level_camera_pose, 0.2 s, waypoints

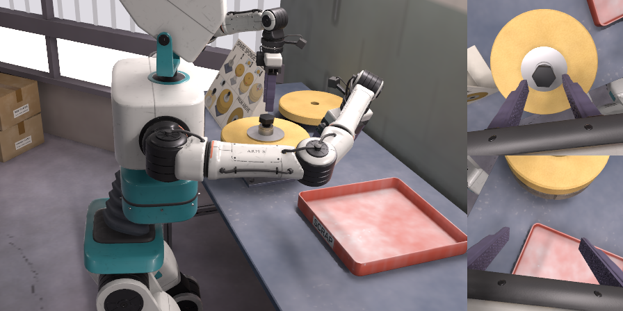R 286 714 1392, -24 91 35, 83 0 56, 128. L 135 664 1613, 0 100 0, 3 0 -100, 62. Base. Camera 913, 2 47 88, 100 -4 0
R571679598476591535583500556128 L534666653500600500503500400062 B500500500

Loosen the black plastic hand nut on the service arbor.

R571678598 L534669654500600500521500402062
